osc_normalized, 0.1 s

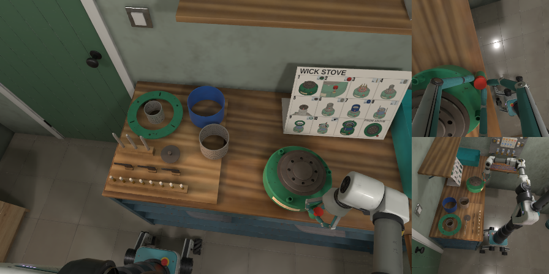R 328 -660 948, 0 0 -100, -72 69 0, 32, tips 0 -24 199, 11 18 197, -13 18 198. Base. Camera 109 -331 1893, 44 10 -89, 14 -99 -4

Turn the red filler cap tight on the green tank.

[0.000, 0.000, 0.000, 0.000, 0.000, 0.000, 0.66, 0.000, 0.006, 0.006, 0.060, -0.037, 0.013, -0.028, -0.049, 0.007, 0.000, 0.000, 0.000]
